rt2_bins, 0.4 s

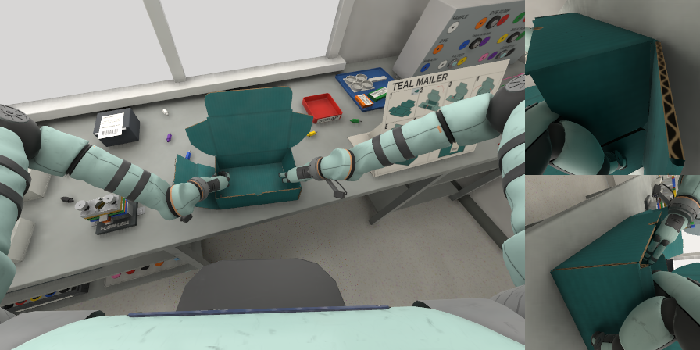R 435 -109 30, 49 5 -87, -10 99 0, 19, tips 13 27 103, 17 59 105, 3 58 105. L 443 132 32, 77 17 -61, -18 98 5, 0, tips 9 -33 103, 17 -42 105, 4 -42 104. Base. Head -1 55. Camera 89 -2 596, 53 -1 -85, -3 -100 0

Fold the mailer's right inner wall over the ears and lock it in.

0 129 125 133 128 128 128 247 128 131 127 128 126 127 129 126 128 128 128 128 128 128 128 255 128 128 128 128 128 128 128 128 128 128 128 128 128 128
